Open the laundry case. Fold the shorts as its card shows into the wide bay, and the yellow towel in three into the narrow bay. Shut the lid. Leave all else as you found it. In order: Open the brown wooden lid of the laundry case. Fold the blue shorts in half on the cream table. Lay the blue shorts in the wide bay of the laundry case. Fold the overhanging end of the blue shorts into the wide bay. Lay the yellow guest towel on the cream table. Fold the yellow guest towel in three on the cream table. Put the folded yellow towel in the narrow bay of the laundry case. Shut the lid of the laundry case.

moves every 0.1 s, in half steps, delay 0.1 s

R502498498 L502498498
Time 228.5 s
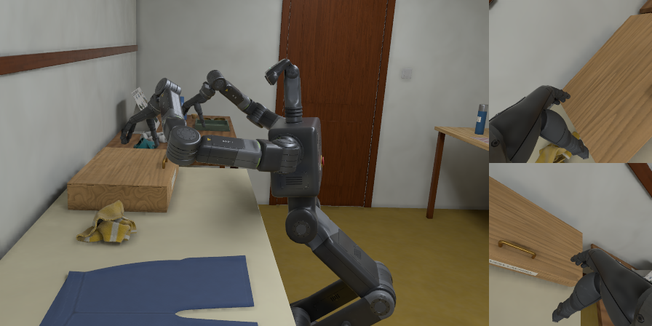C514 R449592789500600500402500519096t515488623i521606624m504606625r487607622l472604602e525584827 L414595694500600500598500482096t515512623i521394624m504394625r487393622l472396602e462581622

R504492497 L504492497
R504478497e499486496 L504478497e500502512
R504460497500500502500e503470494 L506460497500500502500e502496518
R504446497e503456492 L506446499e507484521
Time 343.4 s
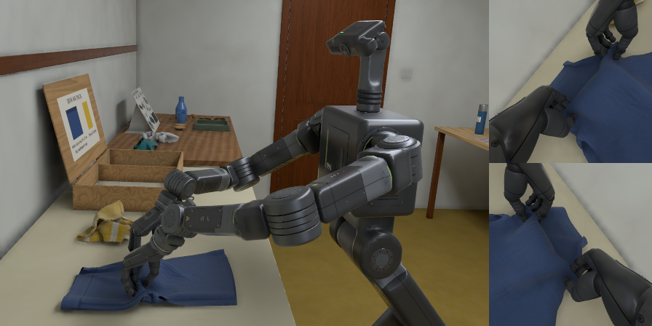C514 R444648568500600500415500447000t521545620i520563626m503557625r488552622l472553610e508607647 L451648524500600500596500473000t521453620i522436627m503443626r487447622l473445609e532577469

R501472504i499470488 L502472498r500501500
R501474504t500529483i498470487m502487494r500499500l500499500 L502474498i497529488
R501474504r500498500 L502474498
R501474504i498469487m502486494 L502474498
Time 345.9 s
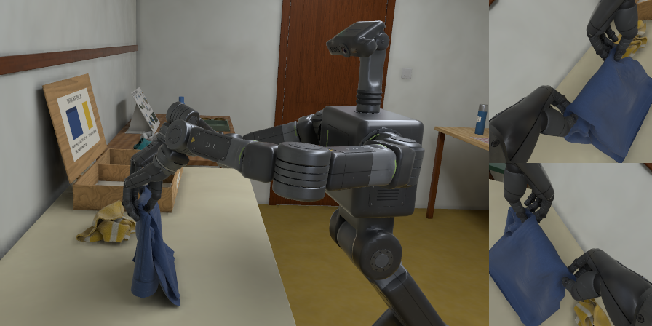C514 R444598568497600498416497446000t522544621i522562628m501554625r488548621l472550610e497586645 L451598525497600500597503475000t521453620i519436627m505443626r487449622l473447609e534554465

R504426501498498502500e487458494 L506426501501498504500
R502428502498496502500e487454496 L506426501501498506500
R502424502497496504500e489458493 L506424501501496506500
R504426501497498504500m504488494 L508424503
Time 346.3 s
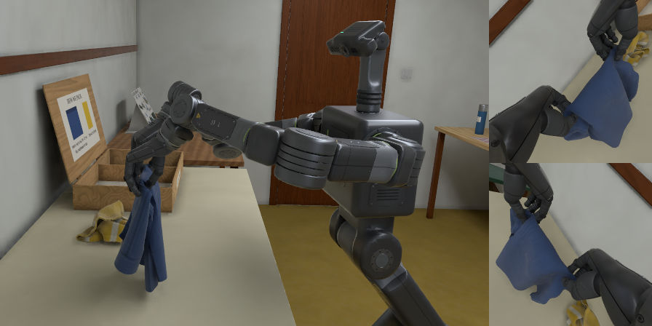C514 R444583568495600497417494444000t523544621i522562628m501554625r488548621l472550610e494578644 L452583525493600501597507476000t521453620i519436627m505443626r487449622l473447609e536547465

R504426501497498504500 L508426503501498504500e505464505
R504426501499498504500 L506426503501498504500e507464505
R504426501499498504500t498533480 L506426501501498504500
R504432499m501487493 L506432501503498504500
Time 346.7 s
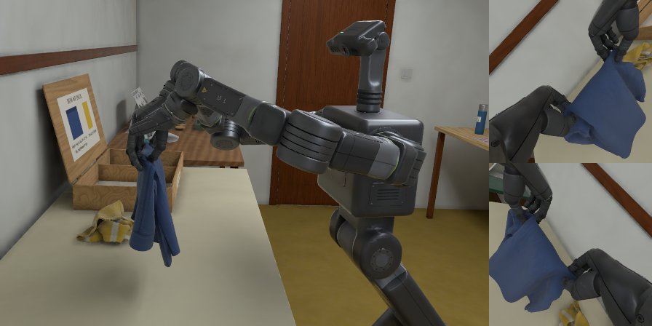C514 R444568568492600495418491443000t523544621i522562628m504554626r488548621l472550610e493570642 L453568525491600501597509478000t521453620i519436627m505443626r487449622l473447609e537540466

R502454502498500502500 L504454501
hold
hold
hold
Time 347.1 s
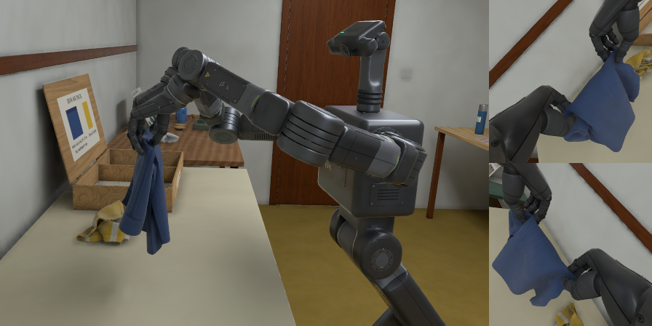C514 R444563568491599495419490443000t523544621i522562628m504554626r488548621l472550610e492567641 L453563525490599502597510478000t521453620i519436627m505443626r487449622l473447609e537538466

hold
hold
hold
hold
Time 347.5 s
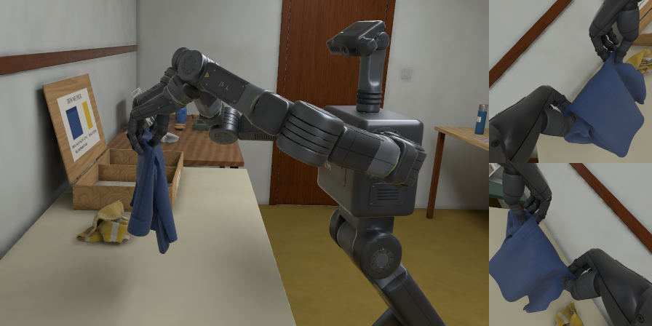C514 R444563568491599494418490443000t523545621i522562628m504554626r488548621l472550610e492567641 L453563525490599502597510478000t521453620i519436627m505443626r487449622l473447609e537538466

R504498499
hold
hold
hold
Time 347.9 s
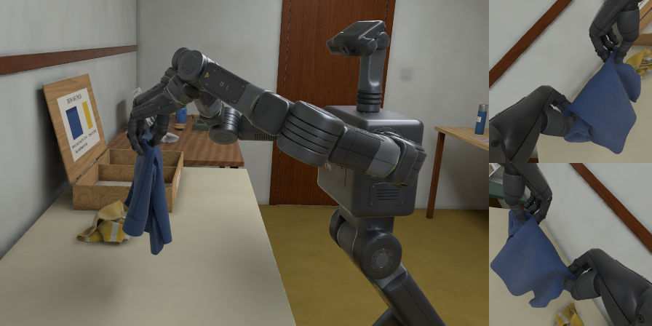C514 R444563568491599495418490443000t523544622i522562628m504554626r488548621l472550610e492567641 L453563525490599502597510478000t521453620i519436627m505443626r487449622l473447609e537538466

hold
hold
hold
hold
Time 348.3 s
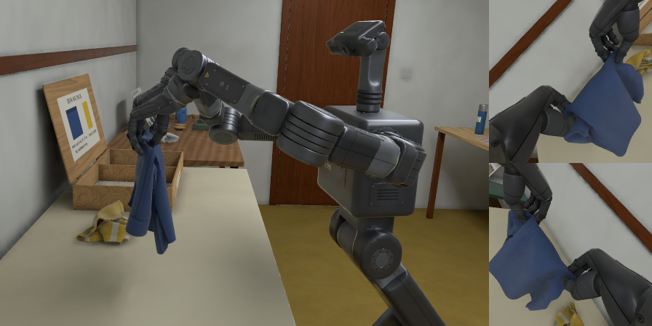C514 R444563568491599495418490443000t523544622i522562628m504554626r488548621l472550610e492567641 L453563525490599502597510478000t521453620i519436627m505443626r487449622l473447609e537538466

hold
hold
hold
hold
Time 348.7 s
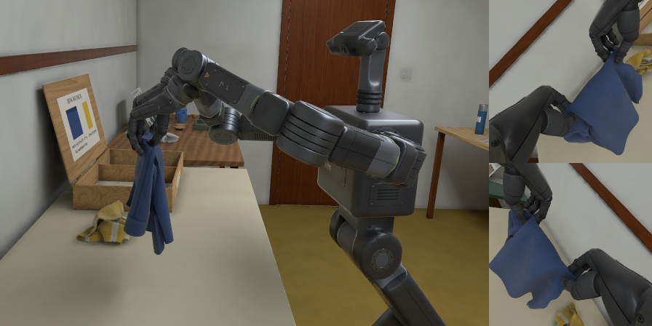C514 R444563568491599495418490443000t523544622i522562628m504554626r488548621l472550610e492567641 L453563525490599502597510478000t521453620i519436627m505443626r487449622l473447609e537538466

hold
hold
hold
hold
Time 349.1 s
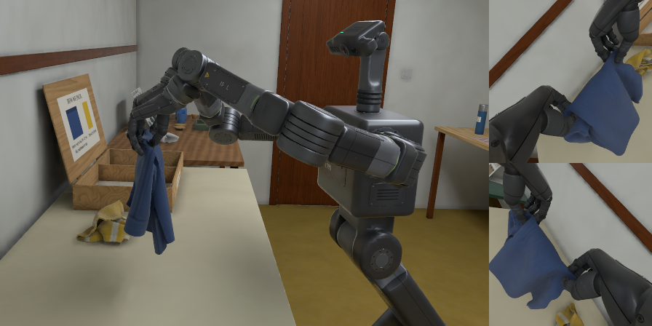C514 R444563568491599495418490443000t523544622i522562628m504554626r488548621l472550610e492567641 L453563525490599502597510478000t521453620i519436627m505443626r487449622l473447609e537538466

hold
hold
hold
hold
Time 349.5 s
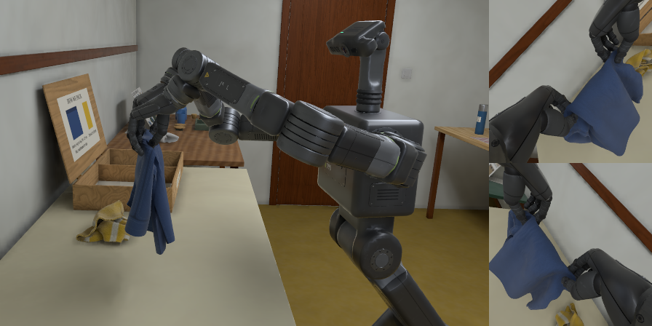C514 R444563568491599495418490443000t523544622i522562628m504554626r488548621l472550610e492567641 L453563525490599502597510478000t521453620i519436627m505443626r487449622l473447609e537538466

hold
hold
hold
hold
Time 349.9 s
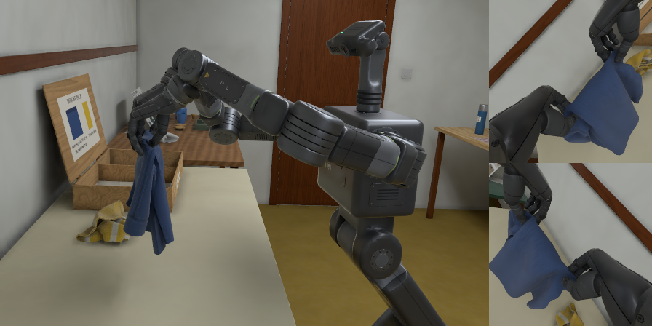C514 R444563568491599495418490443000t523544622i522562628m504554626r488548621l472550610e492567641 L453563525490599502597510478000t521453620i519436627m505443626r487449622l473447609e537538466

hold
hold
hold
hold
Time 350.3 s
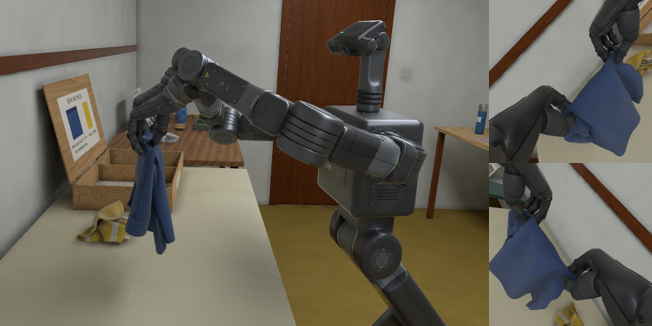C514 R444563568491599495418490443000t523544622i522562628m504554626r488548621l472550610e492567641 L453563525490599502597510478000t521453620i519436627m505443626r487449622l473447609e537538466

hold
hold
hold
hold
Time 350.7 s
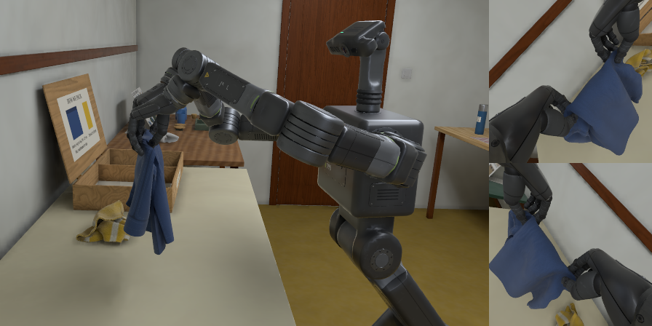C514 R444563568491599495418490443000t523544622i522562628m504554626r488548621l472550610e492567641 L453563525490599502597510478000t521453620i519436627m505443626r487449622l473447609e537538466

hold
hold
hold
hold
hold
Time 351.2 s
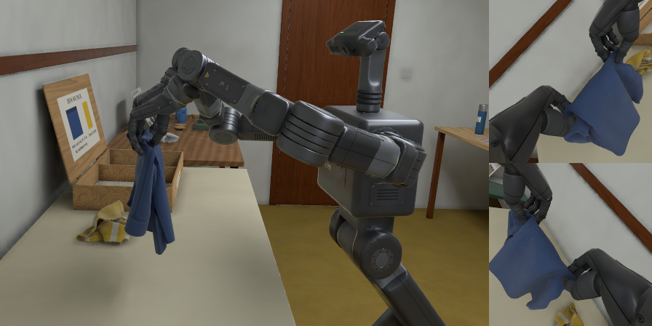C514 R444563568491599495418490443000t523544622i522562628m504554626r488548621l472550610e492567641 L453563525490599502597510478000t521453620i519436627m505443626r487449622l473447609e537538466

hold
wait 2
B500497500
B501492499
B502486498
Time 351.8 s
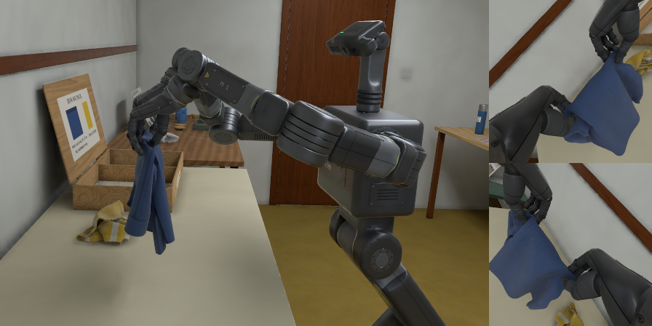C514 R444563568491599495418490443000t523544622i522562628m504554626r488548621l472550610e492567642 L453563525490599502597510478000t521453620i519436627m505443626r487449622l473447609e536538468

B504480497
B505473497
R501498508 B505466496
B505461495
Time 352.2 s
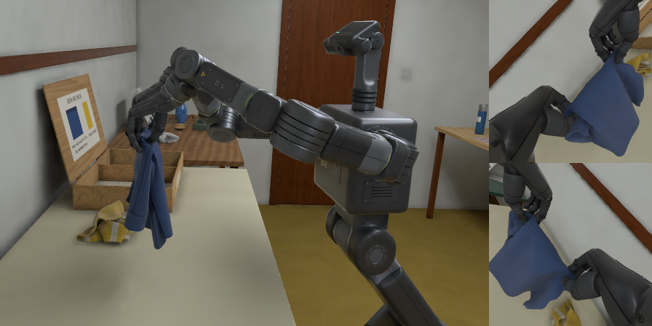C514 R441563579491599495418490444000t523544622i522562628m504554626r488548621l472550610e489567654 L449563536490599502597510478000t521453620i519436627m505443626r487449622l473447609e531538479

B507456495
B508451494
B508446493
B508443493
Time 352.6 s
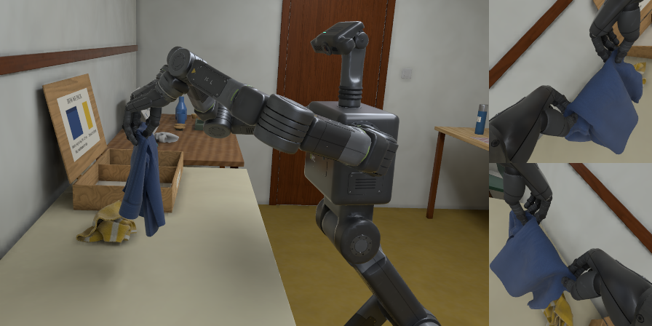C514 R435563600491599495417490445000t523544622i522562628m504554626r488548621l472550610e483567675 L442563557490599502597510476000t521453620i519436627m505443626r487449622l473447609e523538500

B509440493
B509437492
Rt498533480 B510434492
B510432492
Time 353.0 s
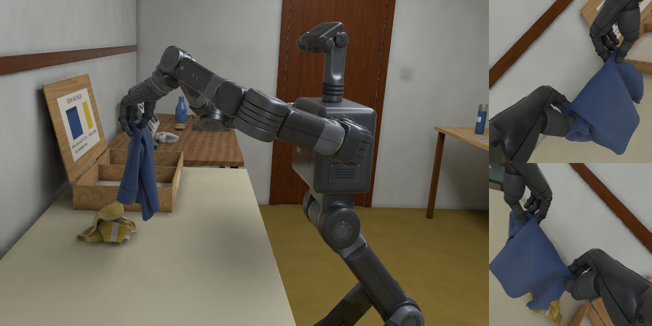C514 R426563629491599495416490447000t523544622i522562628m504554626r488548621l472550610e477567703 L433563586490599502596510474000t521453620i519436627m505443626r487449622l473447609e512538526

B510430492
B510431491
B511430491
B510431491
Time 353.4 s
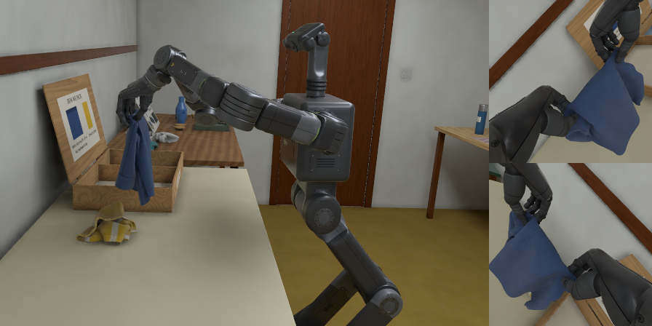C514 R418563662491599495415490449000t523544622i522562628m504554626r488548621l472550610e470567735 L423563618490599503595510471000t521453620i519436627m505443626r487449622l473447609e501538557

B510433492
B510436492
B509438493
B508441493
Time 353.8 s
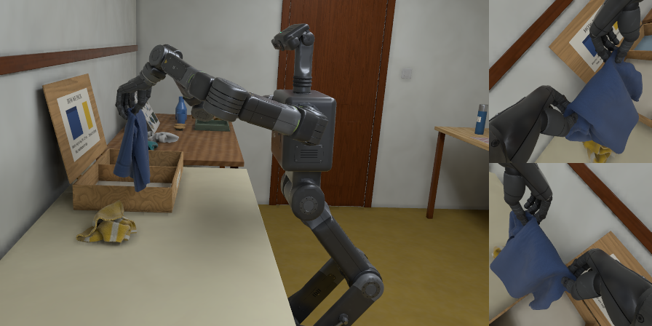C514 R410563694491599495413490451000t523544622i522562628m505554626r488548621l472550610e464567764 L414563650490599503595510469000t521453620i519436627m505443626r487449622l473447609e491538586

B508445493
B508449493
B507453494
B507457495
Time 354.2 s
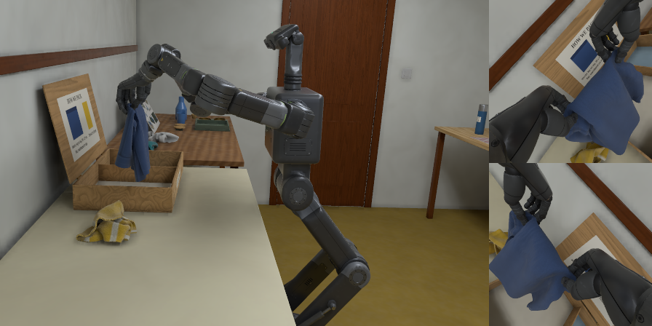C514 R405563720491599495412490453000t523544622i522562628m505554626r488548621l472550610e461567788 L408563676490599503594510467000t521453620i519436627m505443626r487449622l473447609e484538610

B506463496
B505469496
B504475497
B503481498
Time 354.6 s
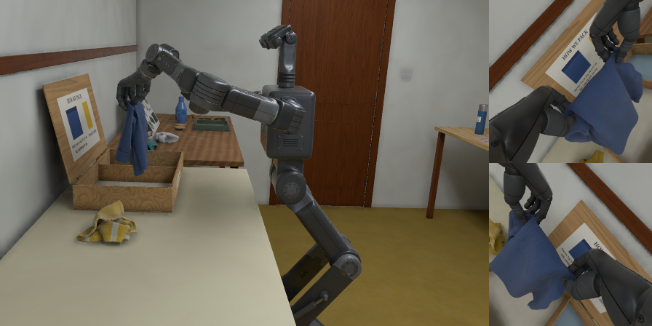C514 R402563737491599495412490454000t523544622i522561628m505554626r488548621l472550610e458567803 L404563693490599503593510466000t521453620i519436627m505444626r487449622l473447609e480538624

B502487499
hold
hold
hold
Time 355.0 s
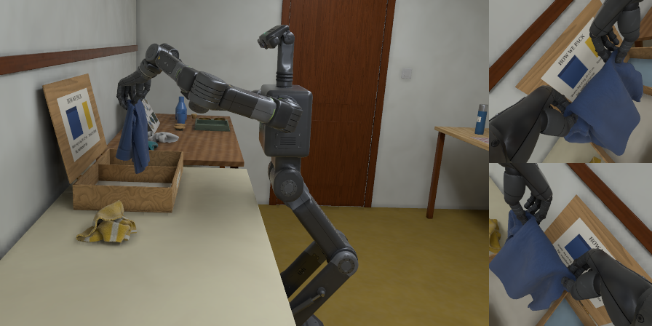C514 R401563742491599495412490454000t523544622i522561628m505554626r488548621l472550610e458567806 L403563698490599503593510466000t521453620i519436627m505444626r487449622l473447609e479538628

hold
hold
hold
Ri497468486
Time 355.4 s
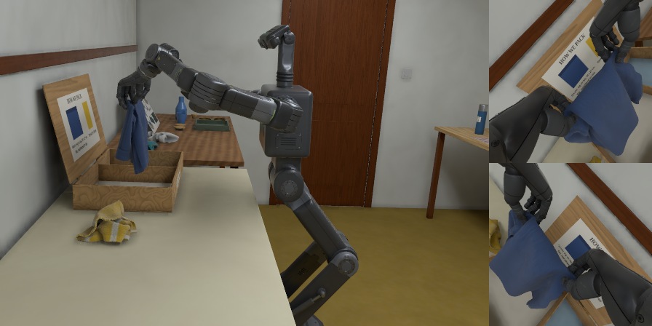C514 R401563740491599496412490454000t523544622i522561628m505554626r488548621l472550610e458567806 L403563697490599503593510466000t521453620i519436627m505444626r487449622l473447609e479538628

hold
Rr500499500l500499500
hold
hold
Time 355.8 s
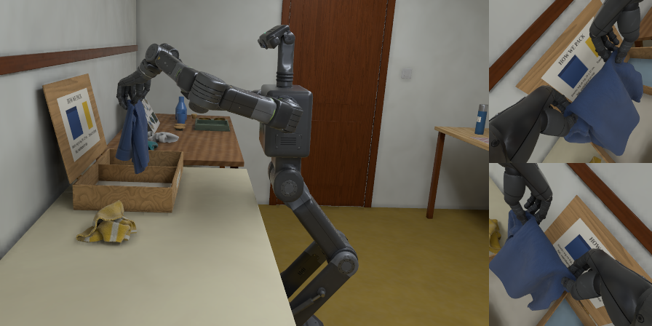C514 R401563741491599496412490454000t523544622i521561628m505554626r488547621l472549610e458567806 L403563697490599503593510466000t521453620i519436627m505444626r487449622l473447609e479538628

hold
hold
hold
hold
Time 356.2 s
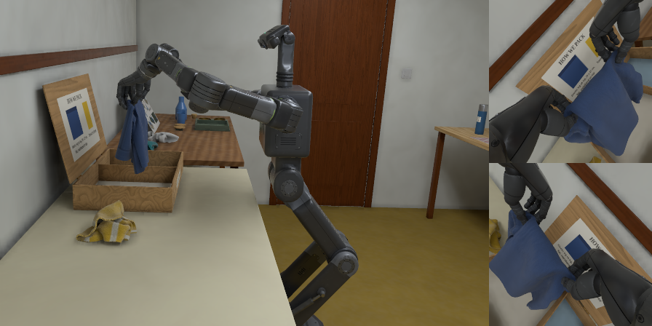C514 R401563741491599496412490454000t523544622i521561628m505554626r488547621l472549610e458567806 L403563697490599503593510466000t521453620i519436627m505444626r487449622l473447609e479538628

hold
hold
hold
hold
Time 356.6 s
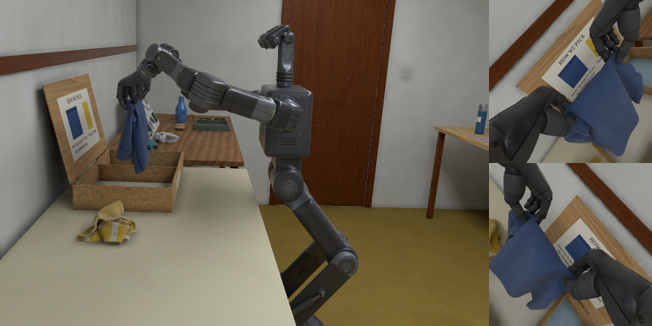C514 R401563741491599496412490454000t523544622i521561628m505554626r488547621l472549610e458567806 L403563697490599503593510466000t521453620i519436627m505444626r487449622l473447609e479538628

hold
hold
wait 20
R486498502499500504500 L486498500501500504500
R470500502497500506500 L470500500503500508500
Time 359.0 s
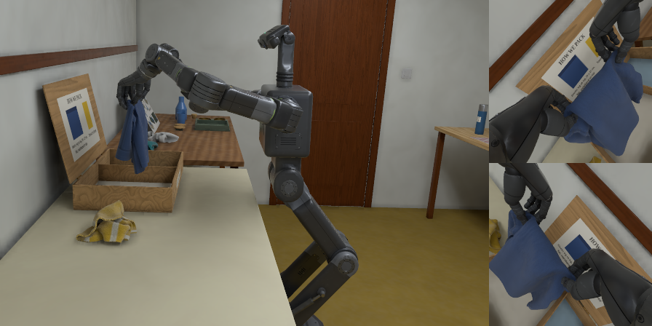C514 R401563741490599496412489454000t523544622i521561628m505554626r488547621l472549610e458567806 L403563697490599503593510466000t521453620i519436627m505444626r487449622l473447609e478539628

R462502501495500509500 L462502501503500508500
R460502501495500509500 L462502501503500510500
R462500503495500509500 L464500501503500510500
R462500503495500509500 L464500501503498510500
